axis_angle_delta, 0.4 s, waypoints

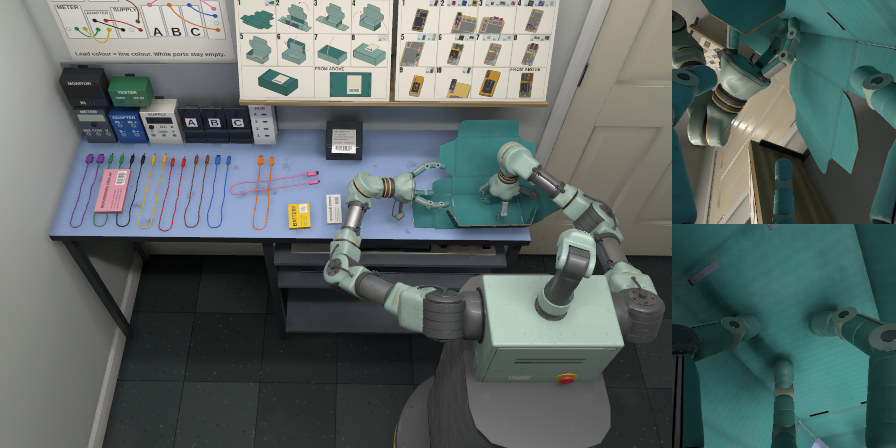R 565 -30 815, 5 0 -100, -52 86 -2, 44, tips 0 -30 144, 28 15 143, -25 15 144. L 569 160 899, 16 -96 -21, 39 26 -88, 114, tips 0 65 147, 56 -32 147, -56 -33 147. Base. Camera -623 443 2421, 57 1 -82, 1 -100 -1

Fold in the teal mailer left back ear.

right position: 0.1 -0.2 -1.5; rotation: -0.56 -0.63 -0.55 0.4; gripper: 5.5; thumb: 0.0 -0.5 0.2; index: 0.3 0.3 0.4; middle: -0.5 0.3 0.2
left position: 5.7 -0.7 -2.3; rotation: 0.20 -0.96 0.20 0.7; gripper: 11.4; thumb: 0.0 0.0 0.0; index: 0.0 0.0 -0.1; middle: 0.0 0.0 0.0
base: 0.0 0.0 0.0
